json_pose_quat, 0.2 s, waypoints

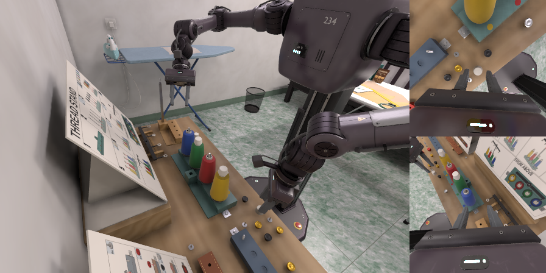R 513 -189 197, 31 59 -74, 89 -46 0, 43. L 416 221 47, 15 -15 -98, -70 -71 0, 39. Base. Camera 766 429 539, -42 -69 -60, -88 48 7
{"right": {"position": [0.513, -0.189, 0.197], "rotation": [0.185, -0.797, -0.487, -0.306], "gripper": 0.043}, "left": {"position": [0.416, 0.221, 0.047], "rotation": [0.041, 0.920, -0.376, 0.097], "gripper": 0.039}, "base": [0.000, 0.000, 0.000]}

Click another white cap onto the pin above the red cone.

{"right": {"position": [0.513, -0.190, 0.196], "rotation": [0.186, -0.796, -0.489, -0.304]}, "left": {"position": [0.416, 0.221, 0.017], "rotation": [0.041, 0.921, -0.376, 0.095]}}
